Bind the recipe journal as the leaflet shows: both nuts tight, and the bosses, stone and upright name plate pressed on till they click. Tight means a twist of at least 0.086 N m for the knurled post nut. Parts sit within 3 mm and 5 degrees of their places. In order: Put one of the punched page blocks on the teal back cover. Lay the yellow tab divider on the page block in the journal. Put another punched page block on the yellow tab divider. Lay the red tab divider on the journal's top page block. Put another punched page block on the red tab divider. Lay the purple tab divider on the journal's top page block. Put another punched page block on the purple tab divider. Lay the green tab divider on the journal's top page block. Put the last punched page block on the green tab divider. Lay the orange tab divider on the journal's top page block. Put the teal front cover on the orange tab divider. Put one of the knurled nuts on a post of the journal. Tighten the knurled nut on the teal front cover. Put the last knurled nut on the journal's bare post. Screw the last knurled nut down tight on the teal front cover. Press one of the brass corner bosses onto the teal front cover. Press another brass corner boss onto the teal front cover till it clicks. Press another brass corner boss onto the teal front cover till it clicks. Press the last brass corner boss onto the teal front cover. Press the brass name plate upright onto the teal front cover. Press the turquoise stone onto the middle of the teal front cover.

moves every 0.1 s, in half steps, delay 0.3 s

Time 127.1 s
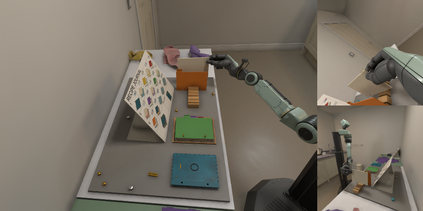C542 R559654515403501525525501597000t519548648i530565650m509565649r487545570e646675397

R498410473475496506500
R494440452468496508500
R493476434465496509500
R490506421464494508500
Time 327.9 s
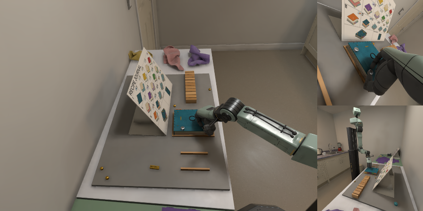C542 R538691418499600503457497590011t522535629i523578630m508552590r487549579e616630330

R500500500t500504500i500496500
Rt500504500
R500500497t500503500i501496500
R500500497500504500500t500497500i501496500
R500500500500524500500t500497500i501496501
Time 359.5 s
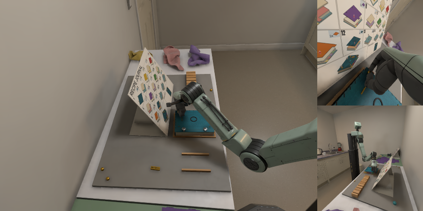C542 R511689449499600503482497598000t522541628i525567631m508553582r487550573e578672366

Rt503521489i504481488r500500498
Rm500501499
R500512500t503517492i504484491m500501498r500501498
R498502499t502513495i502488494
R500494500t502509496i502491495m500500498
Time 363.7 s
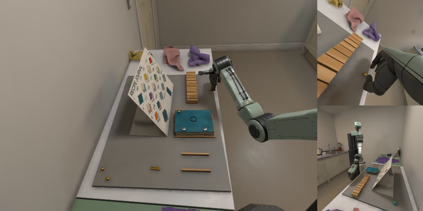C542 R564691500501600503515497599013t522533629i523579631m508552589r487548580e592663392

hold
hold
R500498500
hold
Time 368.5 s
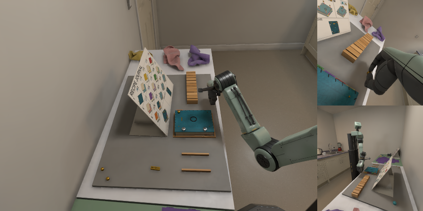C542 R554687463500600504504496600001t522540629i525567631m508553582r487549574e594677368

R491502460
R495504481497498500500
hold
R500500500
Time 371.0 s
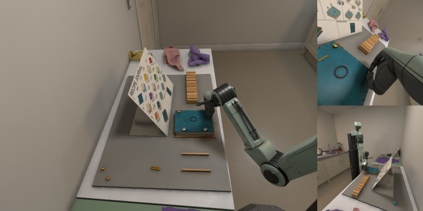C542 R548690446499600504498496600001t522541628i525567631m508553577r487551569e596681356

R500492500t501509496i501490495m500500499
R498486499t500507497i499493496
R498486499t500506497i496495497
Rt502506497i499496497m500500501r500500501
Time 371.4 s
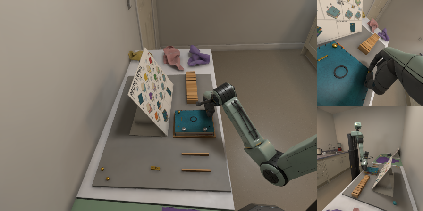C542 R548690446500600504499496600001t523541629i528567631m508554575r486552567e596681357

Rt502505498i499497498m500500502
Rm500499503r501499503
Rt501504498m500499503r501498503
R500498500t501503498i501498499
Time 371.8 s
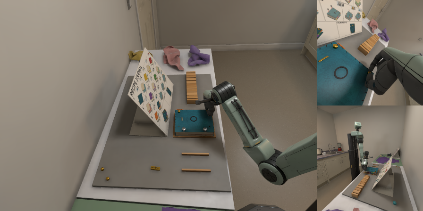C542 R548688446500600503498497600001t521540629i525566631m508554575r486552567e595681357

R501504498t500499501i500503501m500500502r500499503
R500510500t499497501i499506501m500501504r500499505
R500510500t499494501i498508501m500500507r500499506
R500504500t500491502i499509500m500500507r500499506
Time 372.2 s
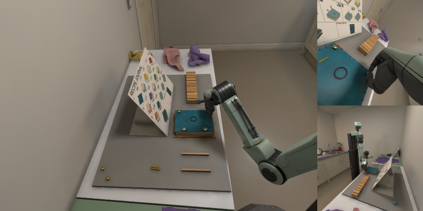C542 R548688446500600504498496600000t523544628i525564630m508553578r487550570e595680358

R500490500t500488502i499510500m499500504r500499505
R500478500t500494501m499500503
R500482500t500499499m500499503
Rm500500502r500500501
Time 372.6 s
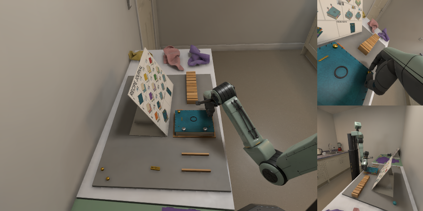C542 R548689446500600503498497600006t522538629i524573631m508553585r487549576e595681357

Rm500500502
Rm500500501
R498500496
R485496481500496500500
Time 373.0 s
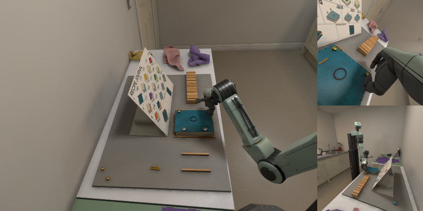C542 R548686446500600504498496600014t522533629i523580631m508553589r487548580e594680358

R467492462501490498500
R446490443504484498500
R431490429506480499500
R426490423506480499500
R423490423504478501500
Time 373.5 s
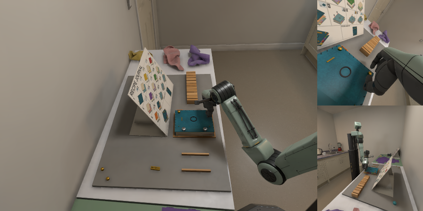C542 R544685442500600504495496600014t522533629i523580631m508553589r487548580e594680357

R421492426504476501500
R419496428504476501500
R418498429503476502500
R417498431503476502500
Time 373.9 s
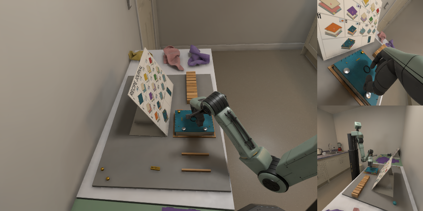C542 R528683426500600509479491597014t522533629i523580631m508553589r487548580e591681350

R414500434503476502500
R414504438502474504500
R412506440500474503500
R410506440499474502500
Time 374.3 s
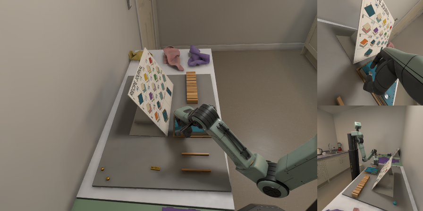C542 R510682410498599513462487592014t522533629i523580631m508553589r487548580e587681345

R410506443499474502500
R409506445499476502500
R406508448497476500500
R405510449497476500500
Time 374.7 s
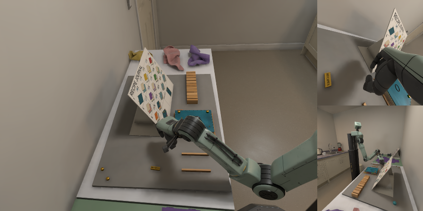C542 R490683396495599513445486582014t522533629i523580631m508553589r487548580e580679343

R407510451496476499500
R404510451494476501500
R404510454493478500500
R405512457494478498500
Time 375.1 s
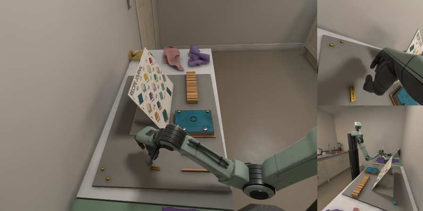C542 R470685384494599511431487571014t522533629i523580631m508553589r487548580e570675342

R406512458494478498500
R412512460492482497500
R430512469494486498500
R453510482496490499500
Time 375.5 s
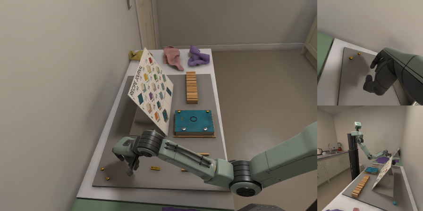C542 R448688373495600506419492558014t522533629i523580631m508553589r487548580e556667341

R478506493
R494502501
hold
R500500503
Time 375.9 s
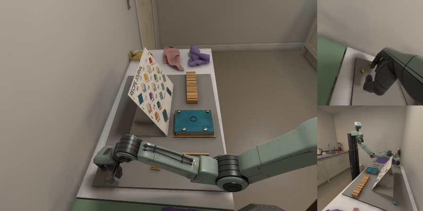C542 R433691365498600502413497549014t522533629i523580631m508553589r487548580e545657341

hold
hold
hold
R500500503
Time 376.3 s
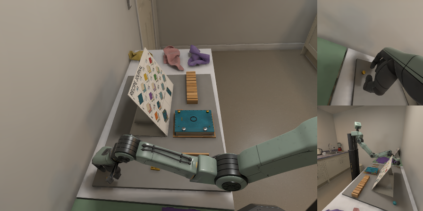C542 R432691365497600501413497549014t522533629i523580631m508553589r487548580e545657341

hold
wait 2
R492512494
R487524490
R486526492
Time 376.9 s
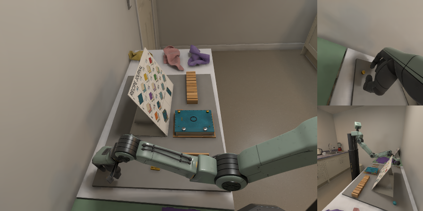C542 R432691366497600501413497549014t522533629i523580631m508553589r487548580e545657342

R489524494
R495520496
R500516500
R500510500
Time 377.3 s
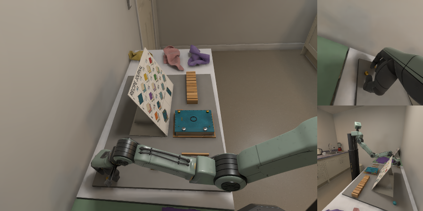C542 R430695364497600501413497549014t522533629i523580631m508553589r487548580e544656341

hold
hold
hold
hold
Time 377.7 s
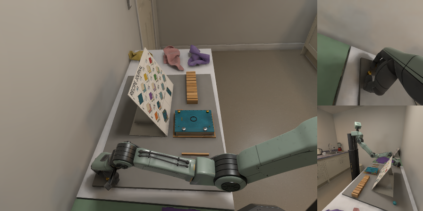C542 R429699364497600501413497549014t522533629i523580631m508553589r487548580e544656341

hold
Rt500503500i500496500
Rt500505500i500495500
Ri500495500
Ri501495500
Ri501495500
Rt500501500i501495500
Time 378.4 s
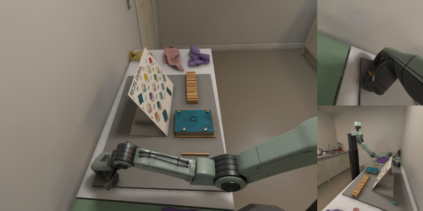C542 R429699364497600501413497549010t522535629i523577631m508553589r487548580e544656341

Rt500502500i500495500
Rt500503500i500495500
Rt500504500i500495500
Rt500500499i500499499
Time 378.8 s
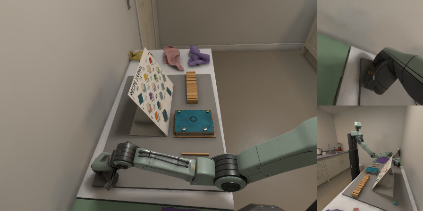C542 R429699364497600501413497549004t522538629i524571631m508553589r487548580e544656341

Rt500502498i500498498m500500498r500500498
Rm500500496r500500497
Rt501503499i501497499r500500496
Rm500500496r500500497
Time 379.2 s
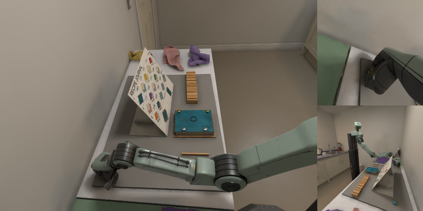C542 R429698364497600501413497549001t522540630i524568632m508553589r487548580e544656341

Rm500500497r500501497
Rt500503499i500497499
hold
hold
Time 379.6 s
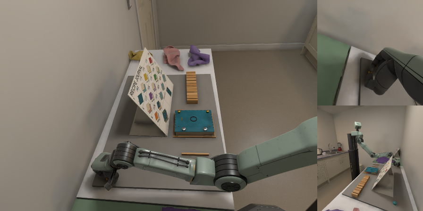C542 R429699364497600501413497549001t522540629i525567631m508553585r487548576e544656341

R502490501
R503478502
R511474506
R526476512501504498500
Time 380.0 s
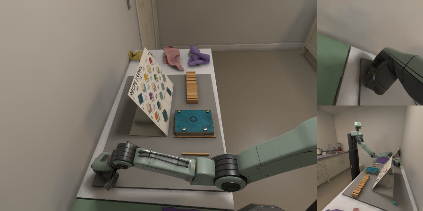C542 R429698364497600501413497549001t522540629i525567631m508553583r487549574e544656341

R552478525501508498500
R575480537501510498500
R588486543501512498500
R591486545500514497500
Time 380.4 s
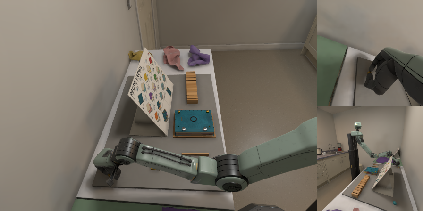C542 R434693366497600502414497551001t522540629i524567631m508553583r487549574e545658341

R593488546500514497500
R593488546500514500500
R594488545500514500500
R594488545501514498500
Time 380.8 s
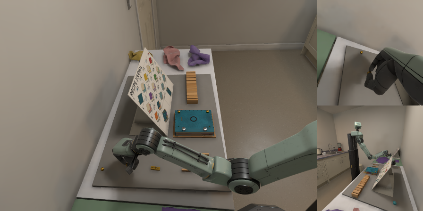C542 R453689376498600503419496559001t522540629i525567631m508553583r487549574e557667343

R593488546501514498500
R593488546500516500500
R593488546500516500500
R595490548501516498500
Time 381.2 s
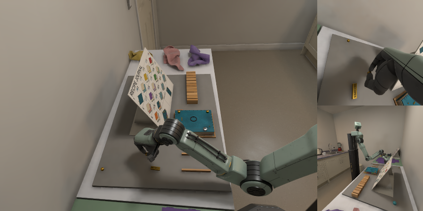C542 R474687385497600503426495567001t522540629i524567631m508553583r487549574e570675345

R595490548500518497500
R593492546498518499500
R593494546500518500500
R596494546500520500500
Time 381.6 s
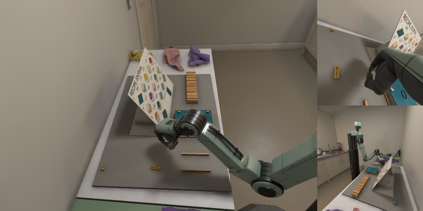C542 R495684396496600504434494575001t522540629i524567631m508553583r487549574e582679345

R595496548500522497500
R595500548500522497500
R595502548500522497500
R593504546500524497500
